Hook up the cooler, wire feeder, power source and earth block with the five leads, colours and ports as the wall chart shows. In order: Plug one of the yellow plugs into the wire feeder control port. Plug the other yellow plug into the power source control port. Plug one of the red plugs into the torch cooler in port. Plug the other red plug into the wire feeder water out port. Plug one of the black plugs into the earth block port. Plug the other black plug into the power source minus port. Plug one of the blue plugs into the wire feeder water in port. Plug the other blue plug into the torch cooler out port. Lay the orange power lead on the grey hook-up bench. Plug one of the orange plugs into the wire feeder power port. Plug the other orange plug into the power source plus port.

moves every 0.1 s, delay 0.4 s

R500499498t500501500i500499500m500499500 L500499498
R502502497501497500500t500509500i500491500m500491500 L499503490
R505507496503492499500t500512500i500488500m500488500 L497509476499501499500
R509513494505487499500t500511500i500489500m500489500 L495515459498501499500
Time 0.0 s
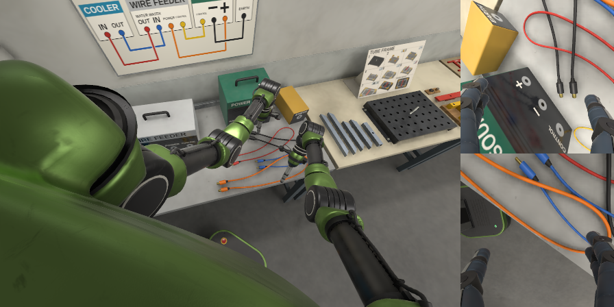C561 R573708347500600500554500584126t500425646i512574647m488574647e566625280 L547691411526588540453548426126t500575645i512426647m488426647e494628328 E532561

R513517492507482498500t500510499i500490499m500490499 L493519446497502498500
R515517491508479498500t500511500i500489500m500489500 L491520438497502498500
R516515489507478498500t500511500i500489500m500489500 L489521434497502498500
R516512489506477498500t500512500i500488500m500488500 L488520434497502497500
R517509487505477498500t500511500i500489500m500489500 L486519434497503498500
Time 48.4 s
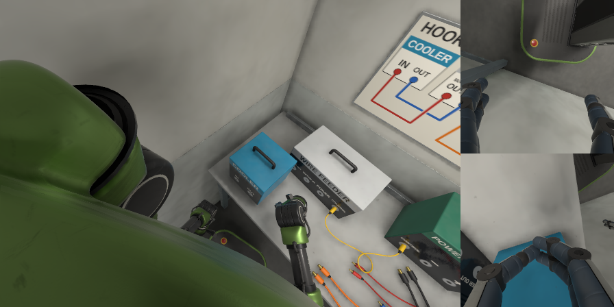C560 R557704301488596524411500455000t500495644i512503646m488504646e556650195 L466769284501600501446501416126t500575645i512426647m488426647e445648250 E532561

hold
hold
hold
hold
R495500502500499500500
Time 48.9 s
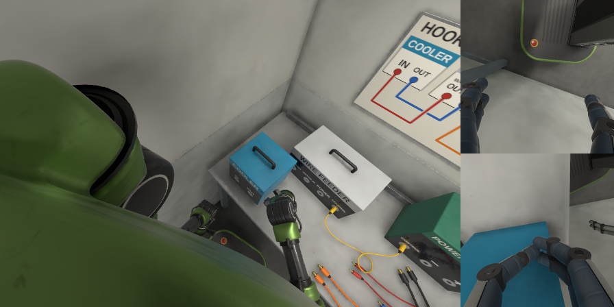C560 R545704307483596524419500442000t500495644i512503646m488504646e557651198 L466769284501600501446501416126t500575645i512426647m488426647e445648250 E532561

R490501506
R488501508
R490501509
R492500508
R492499508501500500500
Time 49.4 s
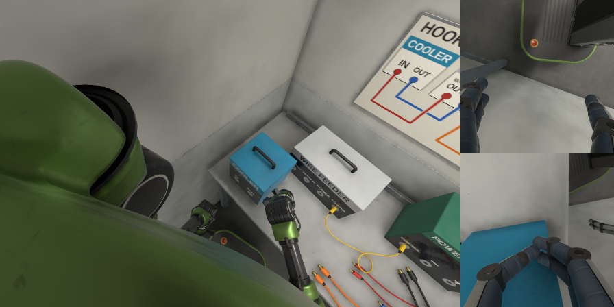C560 R544704308482596524419500441000t500495644i512503646m488504646e557651200 L466769284501600501446501416126t500575645i512426647m488426647e445648250 E532561

R490499510501501500500
R487499511502502501500
R485498511502503501500
R483498512502504501500
R482497513502504501500
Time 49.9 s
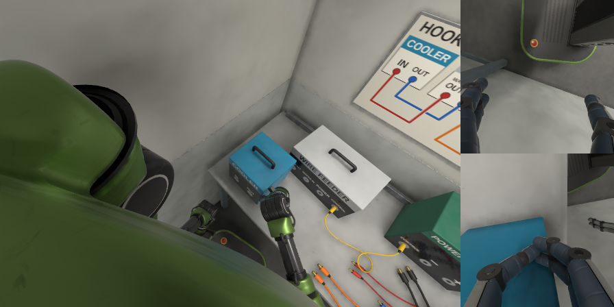C560 R541704310483596523419500441000t500495644i512503646m488502645e556652204 L465769285501600501446502416126t500575645i512426647m488426647e444648251 E532561

R481497514502503501500m500505503
R480497516502503502500
R479496517502503502500t500502499i500499500m500508504
R478496518503503502500m500510505
R478495518503503501500t500502499m500511505
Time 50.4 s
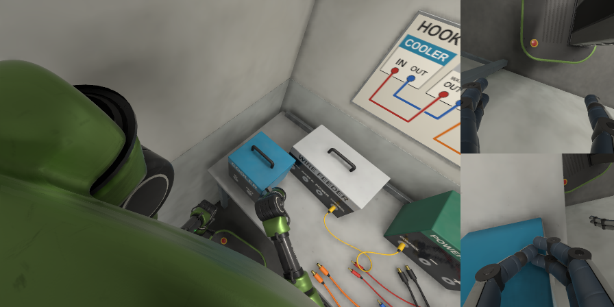C560 R538705310485596523416500445000t500492645i512503646m488497642e555652206 L464769285501600501446502416126t500575645i512426647m488426647e443648252 E532561

R477495519503503502500
R476495519503502502500
R476495519503502502500m500513506
R476495520503502501500t500503499
R476494520503502501500t500503499i500499500m500514506
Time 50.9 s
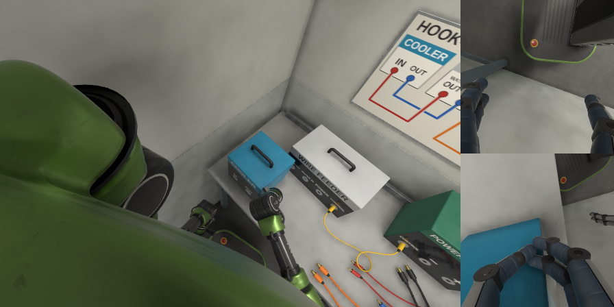C560 R535705310487596524413500451000t500490645i512502646m488493640e555652208 L464769286501600501446502416126t500575645i512426647m488426647e443648252 E532561

R499500503500499500500t500502499m500515507
Rt500500499i500502500m500517507
Rt500498500i500505501m500518507
Rt500496501i500506501m500516506
R498501501500499500500m500518507
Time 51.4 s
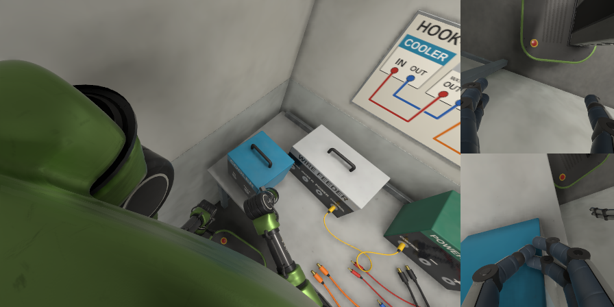C560 R532705311488596525410501456000t500489645i512502646m488492639e554653211 L464769286501600501446502416126t500575645i512426647m488426647e443648252 E532561

R499501501m500521508
R499500500m500523509
R499500500t500501500m500520508
R499499500
R500499500t500502500m500513505
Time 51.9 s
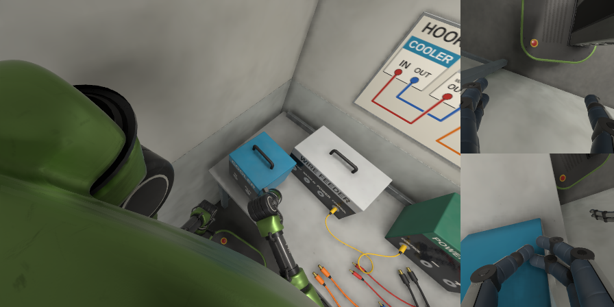C560 R536705308488596524411500454000t500487645i512507647m488498641e557652206 L466769284501600501446501416126t500575645i512426647m488426647e445648250 E532561

Rt500502500m500511505
R501499499t500502500m500510504
R504500498m500508503
R515499495501500499500t500501500m500506502
R528498496503500496500t500501500m500500499
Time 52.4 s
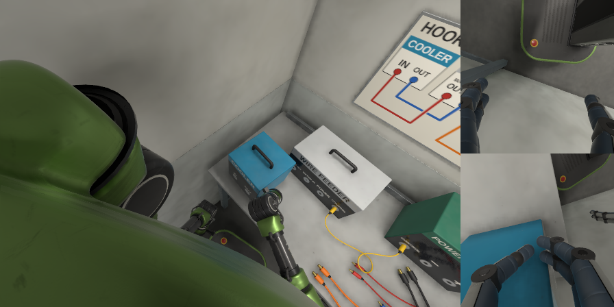C560 R536705308488596524411500453005t500487645i512508647m488511647e557652206 L466769284501600501446501416126t500575645i512426647m488426647e445648250 E532561

R540494505506499493500t500501500m500492497
R547491517508499490500m500491496
R549489527510499489500t500501500
R549488533511499488500
R548487535511499487500
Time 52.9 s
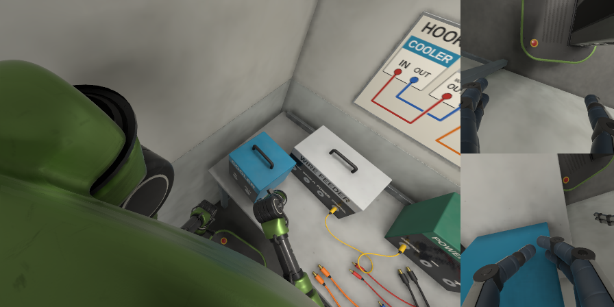C560 R542705307490596525412503453006t500489645i512508647m488517650e558652203 L466769284501600501446501416126t500575645i512426647m488426647e445648250 E532561

R547488535511499487500m500499500
R544488536511499487500
R539491535510499488500
R530493533507499491500
R520496528505499494500
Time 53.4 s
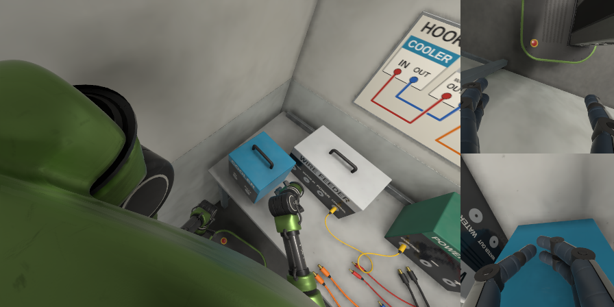C560 R565699321506592540415526454001t500491645i512508647m488509647e555652205 L466769284501600501446501416126t500575645i512426647m488426647e445648250 E532561

R510498518
hold
hold
R500499499
hold
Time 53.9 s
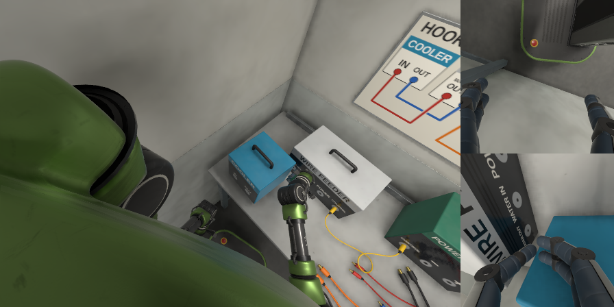C560 R577697334516586548420540455001t500491645i512508647m488508647e554653213 L466769284501600501446501416126t500575645i512426647m488426647e445648250 E532561

hold
R498500502
R495500506
R493500509
R492499509
R493499509
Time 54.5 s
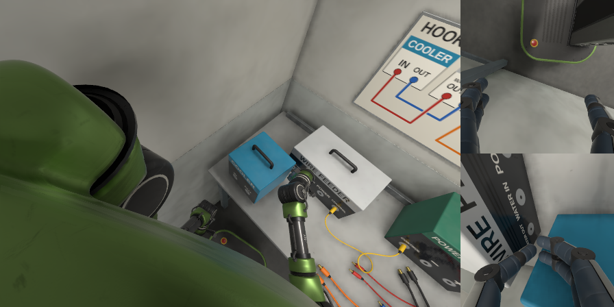C560 R578697335516586549420540456001t500491645i512508647m488508647e554653213 L466769284501600501446501416126t500575645i512426647m488426647e445648250 E532561

R495499508
R495499510
R495499511
R495499512
R495499514
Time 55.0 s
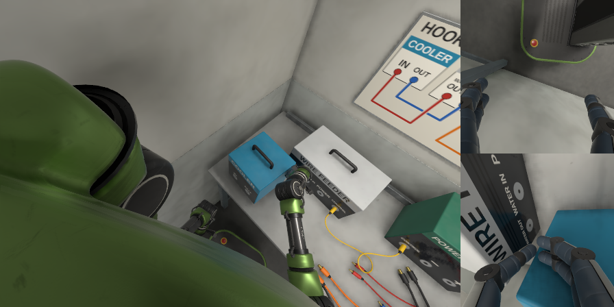C560 R576697337517586548420540456000t500491645i512508647m488508646e554653216 L466769284501600501446501416126t500575645i512426647m488426647e445648250 E532561

R495499515502498501500
R495498516m500501502
R495498517502498501500
R495498518502498501500
hold
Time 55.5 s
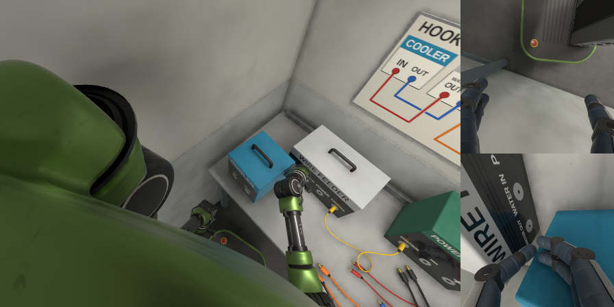C560 R575697339517586547420540455000t500491645i512508647m488508646e553653220 L465769285501600501446502416126t500575645i512426647m488426647e444648252 E532561

R495499518m500501503
hold
hold
R494497518
R493495518
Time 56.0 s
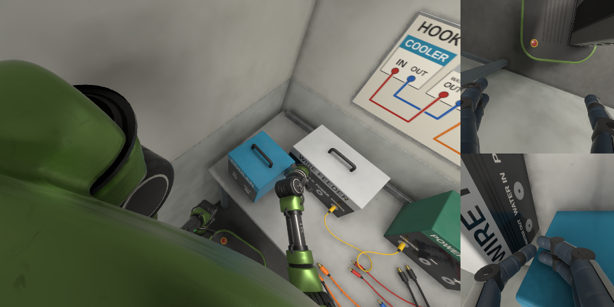C560 R575697340515587547421540453000t500491645i512508647m488508646e553653221 L465769286501600501446502416126t500575645i512426647m488426647e444648253 E532561

R493493518
R492492517
R492492518m500499502
R491493518504499501500
R491493518
Rm500497500
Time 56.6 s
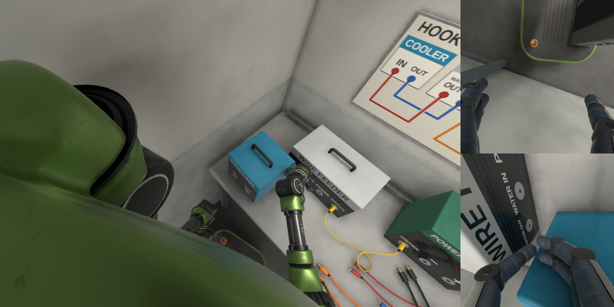C560 R575697340516587547422540452001t500491645i512508647m488509647e553653221 L465769286501600501446502416126t500575645i512426647m488426647e444648252 E532561

hold
Rm500497499
Rm500496499
Rm500496498
R491493517
